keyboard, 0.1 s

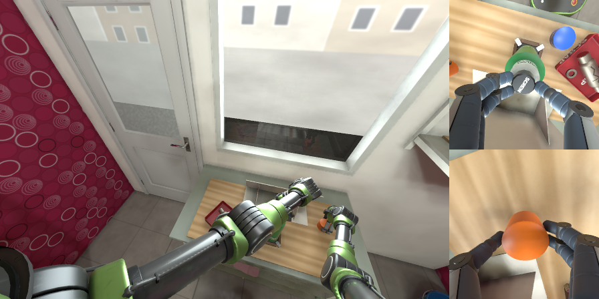R 579 945 412, 0 100 0, -43 0 -90, 52, tips 0 -35 145, 12 34 146, -12 35 147. L 269 764 378, 5 100 -1, -99 5 13, 29, tips 0 24 145, 12 -24 147, -12 -21 147. Base. Camera 1022, 0 66 75, 100 0 0

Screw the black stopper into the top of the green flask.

R> x15 L> e9 x17 thumb 0 -2 0 index 0 1 0 middle 0 1 0
